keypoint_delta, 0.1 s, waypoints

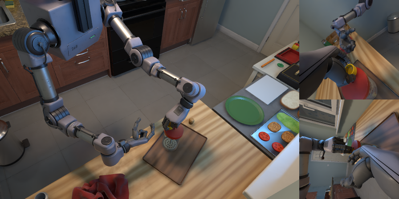R 33 776 554, 25 -26 93, 90 42 -12, 55, tips 15 12 124, 24 82 125, 5 82 126, -11 40 66, -27 38 59. L 157 803 570, -3 100 -2, 77 3 64, 28, tips 15 -26 124, 22 -69 125, 5 -69 124, -12 -43 56, -28 -40 51. Base. Camera 998, 5 74 67, 100 -7 0

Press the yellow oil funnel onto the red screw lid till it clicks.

R498499501504502499496499500t500500500i500500500m500500500r500500500l500500499 L500502501489500493511501511t506455478i498525492m500523490r500501501l500501501 B500500500
